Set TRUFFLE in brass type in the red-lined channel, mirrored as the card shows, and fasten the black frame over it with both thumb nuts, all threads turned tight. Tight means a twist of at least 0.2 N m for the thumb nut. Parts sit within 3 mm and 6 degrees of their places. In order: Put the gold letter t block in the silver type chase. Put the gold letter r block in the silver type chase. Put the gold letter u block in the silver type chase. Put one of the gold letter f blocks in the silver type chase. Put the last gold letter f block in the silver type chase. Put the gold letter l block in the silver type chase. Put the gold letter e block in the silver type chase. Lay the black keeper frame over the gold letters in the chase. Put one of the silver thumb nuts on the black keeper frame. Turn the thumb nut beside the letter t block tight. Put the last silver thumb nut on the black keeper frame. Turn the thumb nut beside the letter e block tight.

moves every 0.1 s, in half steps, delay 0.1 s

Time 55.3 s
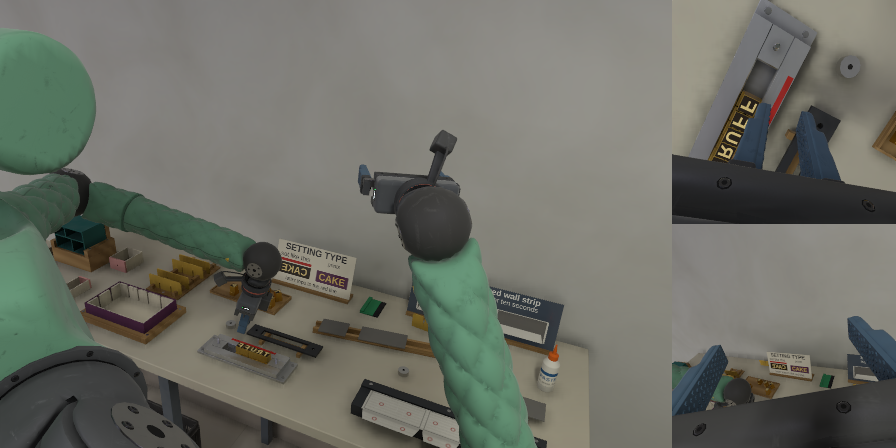C525 R530565441495507600600505505110e566669335 L453695512476596514511488599025e346616530

L521484556514440466500
L520486554513440464500
L522488554510438466500
L521490556507438471500
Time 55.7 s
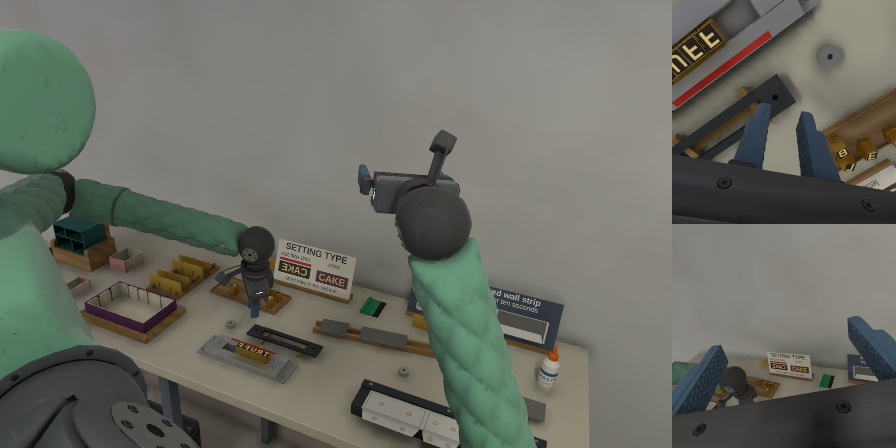C525 R530565441495507600600505505110e566669335 L457692525494598517461482590025e338615528

L519492557505436474500e497502499
L519494557500436478500
L517494558496434484500
L516496554491432489500
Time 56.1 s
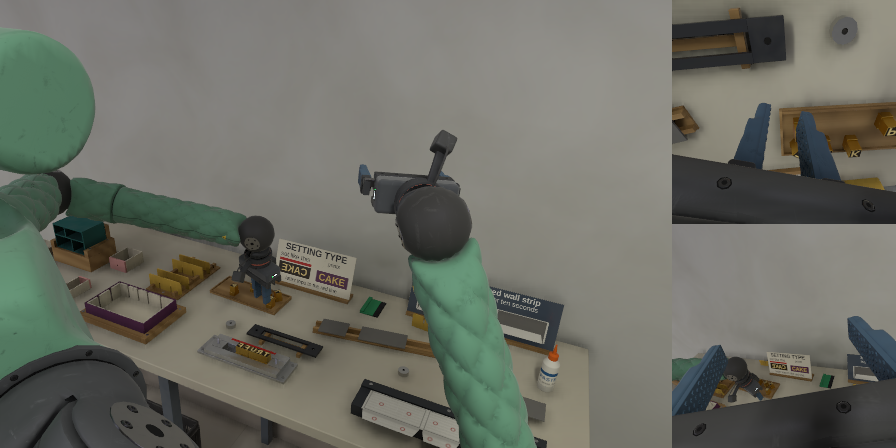C525 R530565441495507600600505505110e566669335 L462691538503598517421492561025e335615527

L514498555488432492500
L514500555487432495500
L515502552486432497500e542514508
L517504551487434499500
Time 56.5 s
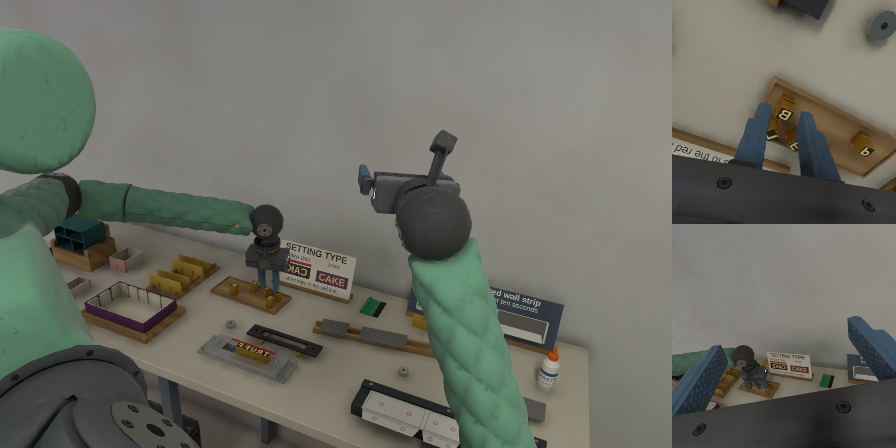C525 R530565441495507600600505505110e566669335 L465692551501600509401500513025e339618528

L514508550489438500500
L511512543493446499500
L510514535497456497500
L505518524497468499500
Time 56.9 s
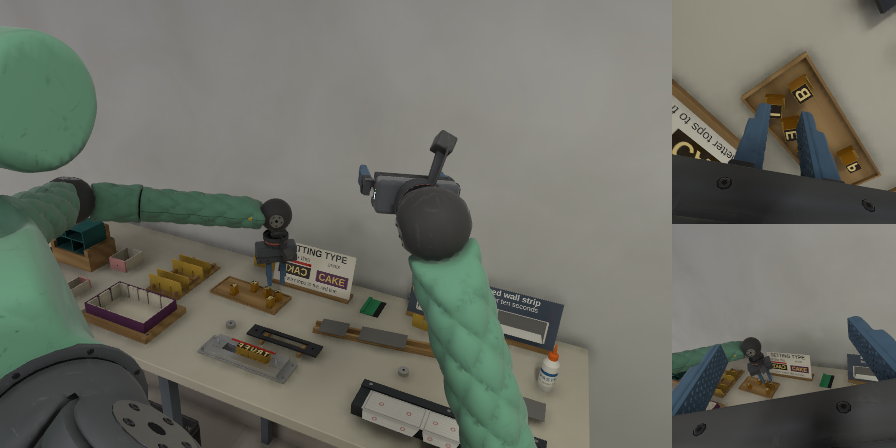C525 R530565441495507600600505505110e566669335 L468695561500600501405500470025e346621529

L503518514500480500500
L502510506
hold
hold
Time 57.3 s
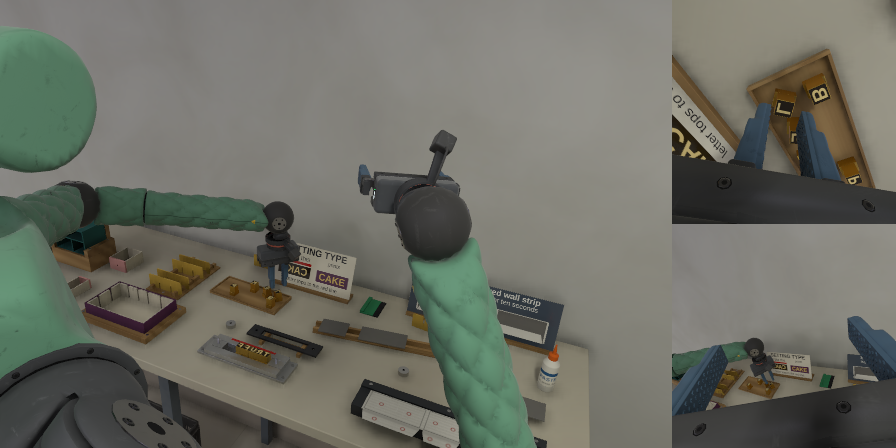C525 R530565441495507600600505505110e566669335 L469698565500600500409500458025e348623529

L498496496500500500500
hold
L499506498
L501518497
L500528496499500498500
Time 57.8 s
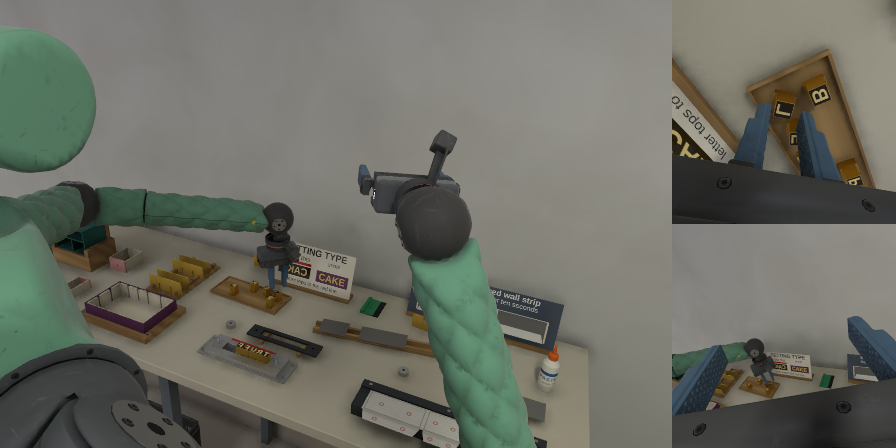C525 R530565441495507600600505505110e566669335 L469700564500600500409500458025e348623529

L500530496
L500526496
L500518496
L499506498
